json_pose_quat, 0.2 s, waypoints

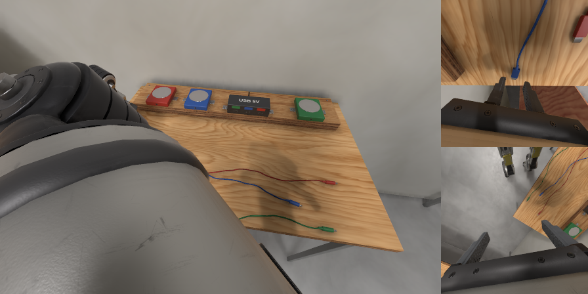R 379 -139 478, 0 0 -100, 0 100 0, 110. L 49 693 52, -16 30 -94, -89 -46 1, 37. Base. Head 53 52. Camera 86 60 509, 37 49 -79, 80 -60 0
{"right": {"position": [0.379, -0.139, 0.478], "rotation": [0.000, 0.000, -1.000, 0.000], "gripper": 0.110}, "left": {"position": [0.049, 0.693, 0.052], "rotation": [0.088, -0.842, 0.511, 0.150], "gripper": 0.037}, "base": [0.000, 0.000, 0.000], "head": [0.922, 0.905]}

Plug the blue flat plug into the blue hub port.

{"left": {"position": [0.050, 0.692, 0.029], "rotation": [0.091, -0.845, 0.505, 0.150]}}
